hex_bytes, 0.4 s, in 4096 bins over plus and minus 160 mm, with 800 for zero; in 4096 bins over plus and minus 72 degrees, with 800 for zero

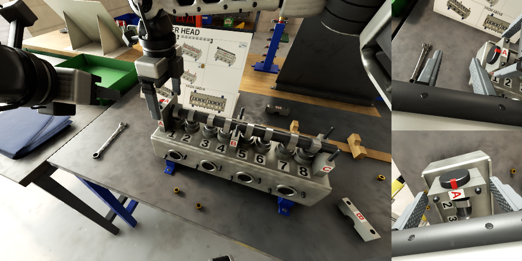R -73 246 339, 0 100 0, 36 0 93, 100. L -198 193 294, 14 64 75, 98 0 -19, 45. Base. Head -9 46. Camera 432, 0 72 69, 100 0 0

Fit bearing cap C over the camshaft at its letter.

7EC8156F07FE80180F17C800800800800800800965800800800800800
